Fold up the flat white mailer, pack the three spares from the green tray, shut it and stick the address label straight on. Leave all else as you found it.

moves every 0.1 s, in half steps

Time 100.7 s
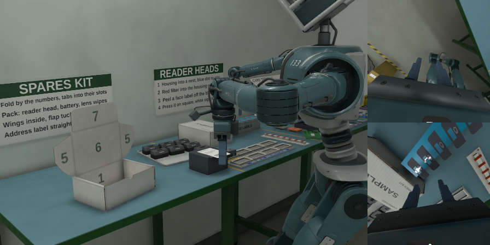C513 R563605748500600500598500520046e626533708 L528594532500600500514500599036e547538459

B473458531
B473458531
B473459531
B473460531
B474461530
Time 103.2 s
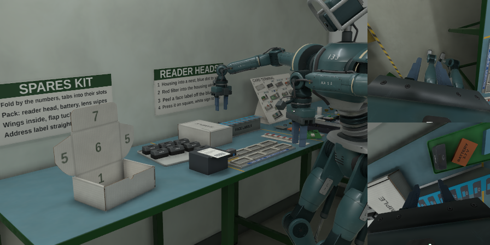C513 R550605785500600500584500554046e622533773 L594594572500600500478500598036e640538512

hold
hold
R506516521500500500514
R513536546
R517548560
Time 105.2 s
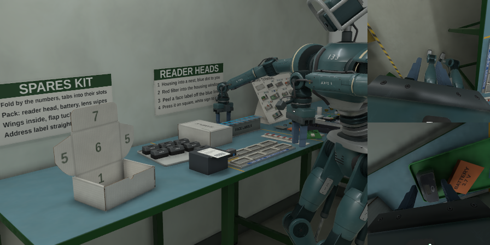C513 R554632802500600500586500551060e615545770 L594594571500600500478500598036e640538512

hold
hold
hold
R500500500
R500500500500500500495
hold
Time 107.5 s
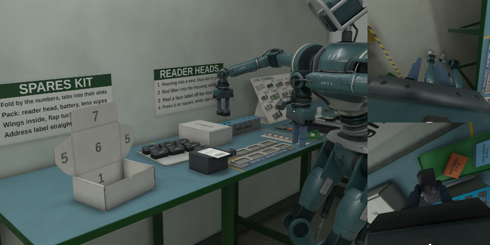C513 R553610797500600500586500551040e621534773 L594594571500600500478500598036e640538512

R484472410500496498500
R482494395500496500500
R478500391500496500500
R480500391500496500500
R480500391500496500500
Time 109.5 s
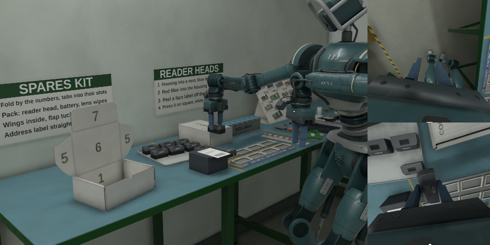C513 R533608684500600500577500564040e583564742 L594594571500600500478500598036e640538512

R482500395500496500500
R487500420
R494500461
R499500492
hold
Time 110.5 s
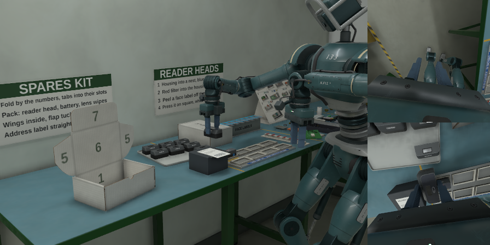C513 R527608666500600500575500566040e572566727 L591594568500600500477500597036e638538509

B537520512
B544523514
B550526516
B555530518
B559532519
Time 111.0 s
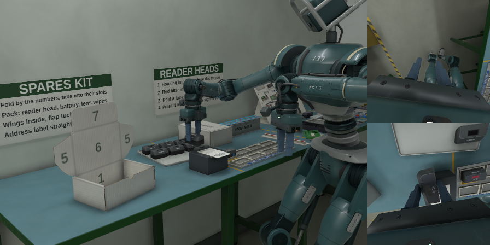C513 R505608639500600500572500570040e548566704 L574594544500600500472500596036e626538491

B561533520
B562533520
B561533520
B559532519
B555530518
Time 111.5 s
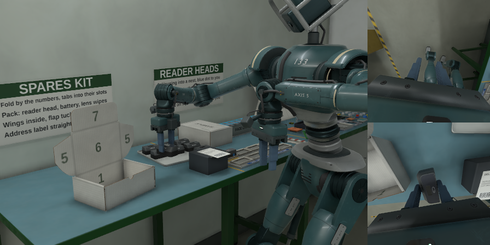C513 R478608603500600500566500575040e517566671 L554594514500600500465500594036e610538464

B549526516
B542522514
B534518511
B526514508
B517509506
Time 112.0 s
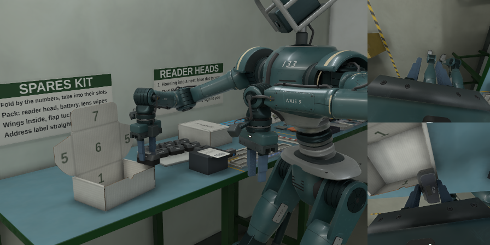C513 R464608581500600500563500577040e498566649 L544594495500600500461500592036e601538446

B508504503
hold
hold
hold
hold
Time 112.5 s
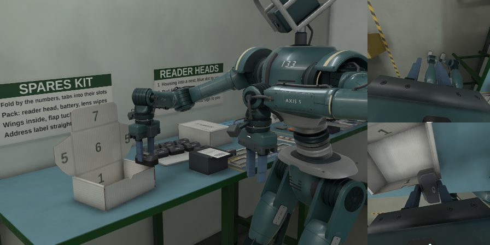C513 R464608580500600500563500578040e496566647 L544594494500600500461500592036e600538445

hold
hold
R468502498
R434504496500498500500
R412504496
R408504495500498500500
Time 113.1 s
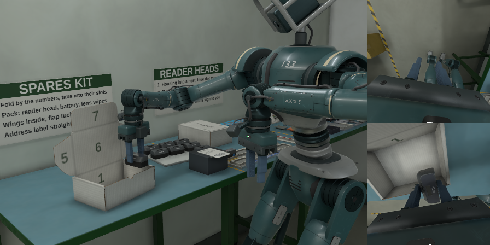C513 R452608580501600500562500578040e494564641 L543594494500600500461500592036e600538444

R406506495500496500500
R410512496
R432534496
R462554498
R484568498
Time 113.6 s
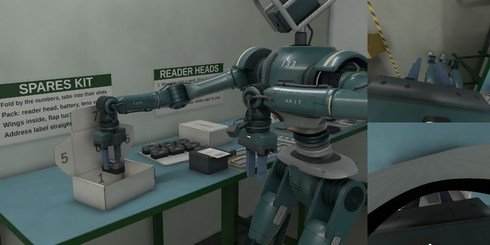C513 R433615579501600500561499579040e491560626 L543594494500600500461500592036e600538444

R494570499
R500568500
R502558500
R500544500
R500532500
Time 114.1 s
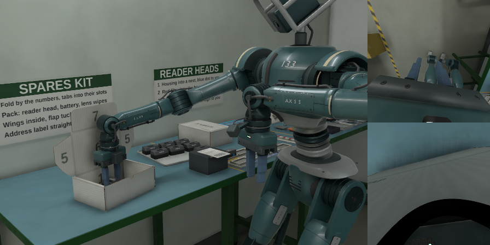C513 R432631579500600500561500579040e493565622 L543594494500600500461500592036e600538444

R500516498
R500506500
hold
hold
R500500500
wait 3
R500502500500500500530
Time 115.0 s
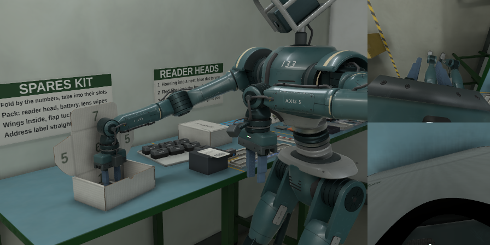C513 R432632579500600500561500579040e493565621 L543594494500600500461500592036e600538444

hold
hold
hold
hold
hold
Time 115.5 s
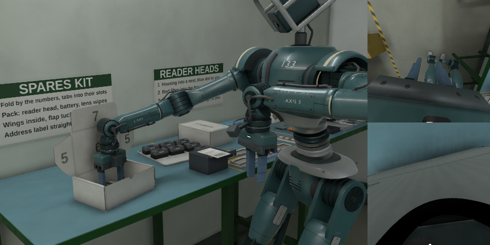C513 R432633579500600500561500579070e493565621 L543594494500600500461500592036e600538444

R500488500
R502462500
R506432499
R519408494
R534408502500502500500
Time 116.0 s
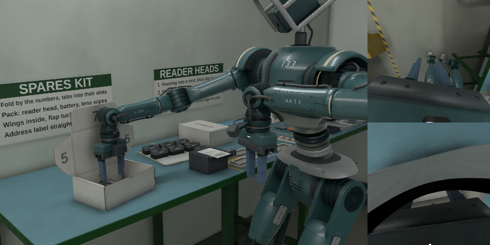C513 R434620578500600500561500579070e492562626 L543594494500600500461500592036e600538444

R553430530500506500500
R568460558500510500500
R574482577500512500500
R577492583500514498500
R577496585500514498500
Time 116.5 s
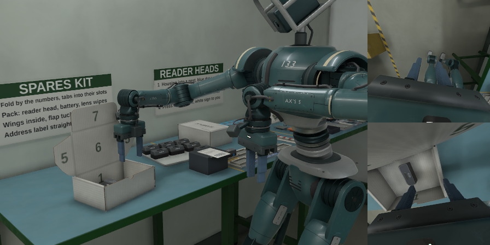C513 R451610592499600500567501574070e497562652 L543594494500600500461500592036e600538444

R577498583500514498500
R575498585500514500500
R572498587500514500500
R566498592500512498500
R557498597500514498500
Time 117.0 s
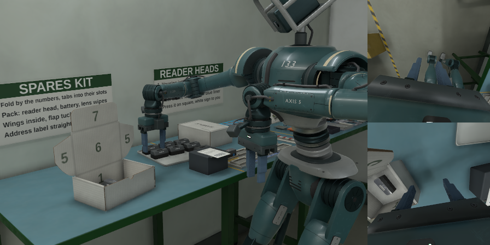C513 R471609615499600500576501565070e511557678 L543594494500600500461500592036e600538444

R542498604500516500500
R528498608500516500500
R513498612500516498500
R503500611500514498500
R495500612500514498500
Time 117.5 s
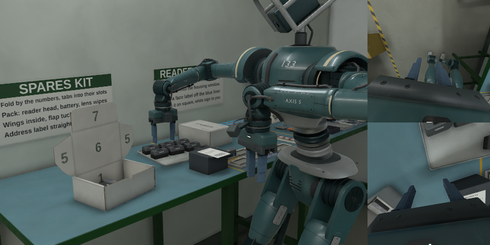C513 R477608643500600500584500554070e529539695 L543594494500600500461500592036e600538444

R491500612500516500500
R491498612500516500500
R491500612502516500500
R491498612500516500500
R491500612500514500500
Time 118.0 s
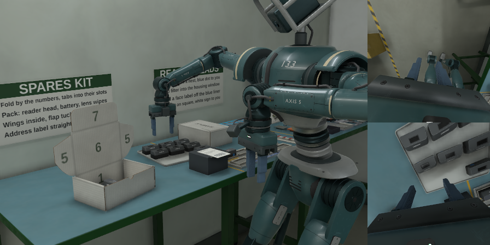C513 R475608672500600500591500541070e539526699 L543594494500600500461500592036e600538444

R491500612500514500500
R491500612500516500500
R491500610500516500500
R491500610500516500500
R492500604500514500500
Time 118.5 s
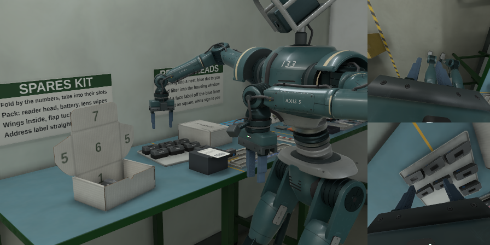C513 R472608701500600499596500528070e541524699 L543594494500600500461500592036e600538444

R494500584502512500500
R497500546
hold
R500500500500500500500
hold
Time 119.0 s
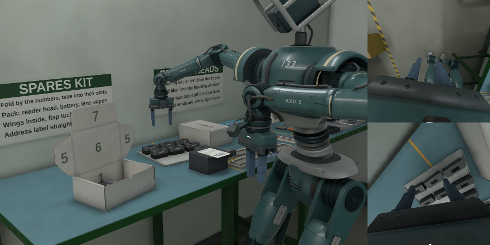C513 R472608712500600500597500523070e540525699 L543594494500600500461500592036e600538444

hold
B499499499
B493497498
B484494495
B474489492
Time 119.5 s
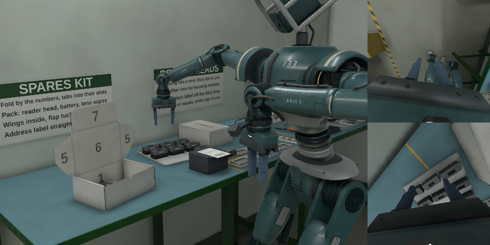C513 R476608717500600500598500522070e543525702 L546594498500600500461500592036e601538447

B465485488
B456482486
B449480483
B443477481
B439475480
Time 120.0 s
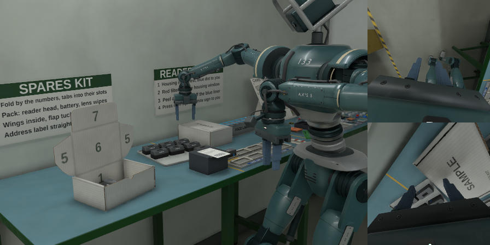C513 R504608743500600500599500516070e568525722 L561594520500600500467500594036e612538464

B436474479
R500500500 B435474479
B435474478
B436474479
B438475479
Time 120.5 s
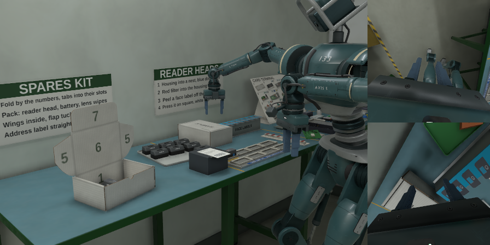C513 R543608775500600500600500509070e605525750 L582594549500600500474500597036e629538489

B443477481
B449480483
B456482486
B463485488
B472488491
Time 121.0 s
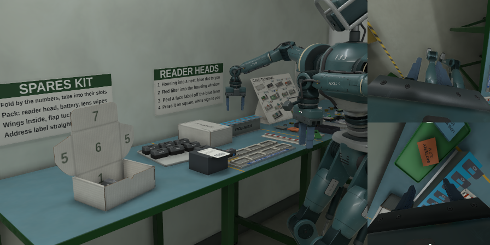C513 R572608796499600500600501503070e635525769 L599594568500600500480500598036e644538507

B482493494
B492497497
hold
hold
hold
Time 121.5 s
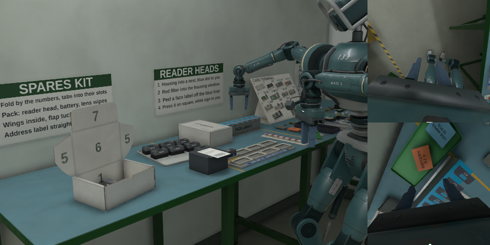C513 R576608799500600500600500502070e641525772 L601594570500600500480500598036e646538510

hold
R498522516500500500506
R494544532
R493560543
R493562545
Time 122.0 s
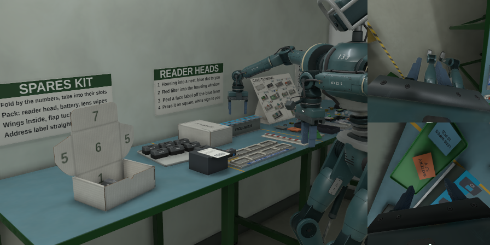C513 R575617806500600500600500502076e636531772 L601594571500600500480500598036e646538510

R494562538
R495560526500498500500
R498556514
R500550504
R500542500
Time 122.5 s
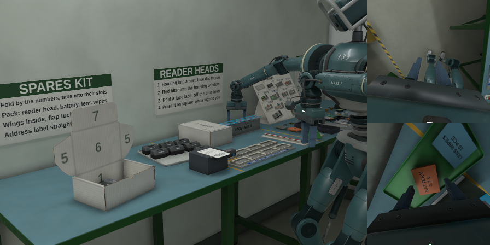C513 R574631810500600500600500503076e628543770 L602594571500600500480500598036e646538510

R500534500
R500522500
hold
hold
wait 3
R498498500
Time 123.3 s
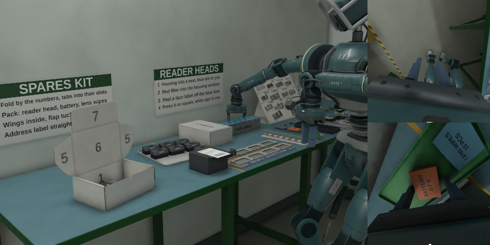C513 R574635810500600500600500503076e627546769 L601594571500600500480500598036e646538510

hold
hold
hold
R500500500500500500497
R500500500500500500497
R500500500500500500497
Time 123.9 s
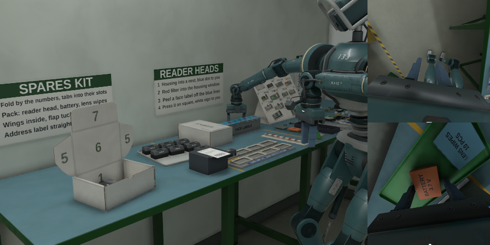C513 R574635810500600500600500503073e627546769 L601594571500600500480500598036e646538510

hold
R500500500500500500497
hold
R500500500500500500497
hold
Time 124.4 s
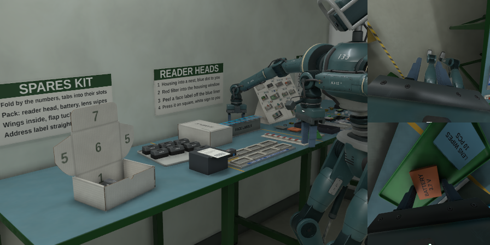C513 R574635810500600500600500503064e627546769 L601594571500600500480500598036e646538510

R500500500500500500497
hold
R502500500500500500497
hold
R500500500500500500497
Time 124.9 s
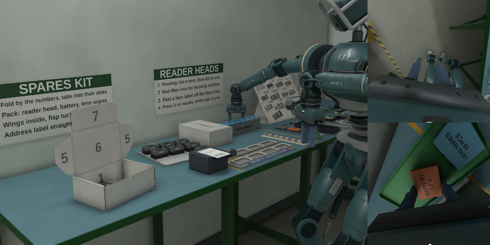C513 R574635810500600500600500503059e627546769 L601594571500600500480500598036e646538510

hold
R500500498500500500497
R500500500500500500497
R500488500500500500497
R500464500500500500497
R500434500500500500497
